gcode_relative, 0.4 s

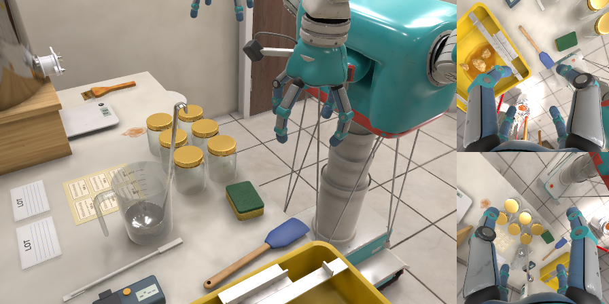R 437 -92 397, 0 0 -100, 0 100 0, 126, tips 0 -73 123, 72 0 123, 0 72 123, -72 0 123. L 526 318 339, 4 -3 -100, 21 -98 4, 93, tips 0 55 124, 51 0 124, 0 -51 124, -51 0 124. Camera 861 669 633, -40 -70 -59, -87 50 -1

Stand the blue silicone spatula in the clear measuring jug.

T2 G91 G1 X40.4 Y-20.5 Z-52.1 A-1.4 B-2.4 C10.6 S65.4
T2 M100 (thumb) 0.0 -10.9 0.1
T2 M100 (index) -13.4 0.0 0.0
T2 M100 (middle) 0.0 13.4 0.0
T2 M100 (ring) 13.4 0.0 0.0
